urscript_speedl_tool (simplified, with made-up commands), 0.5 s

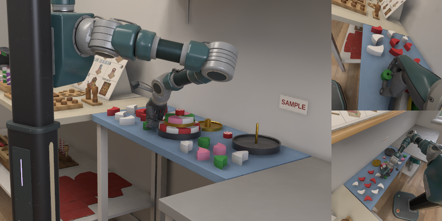R -58 498 1719, -20 98 -1, -8 -1 100, 21, tips 17 22 107, 17 72 108, 6 43 75, -10 40 67, -22 39 59. Base. Camera 1307, 1 24 97, 100 -3 0

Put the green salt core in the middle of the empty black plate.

speedl(in_tool([-0.001, 0.000, 0.002, 0.00, 0.00, 0.00]), a=5)
rq_move(219)
set_thumb([0.001, 0.007, 0.000])
set_index([0.001, -0.006, 0.000])
set_middle([0.000, 0.000, 0.000])
set_ring([0.000, 0.000, 0.000])
set_little([0.000, 0.000, 0.000])
set_base([0.000, 0.000, 0.000])
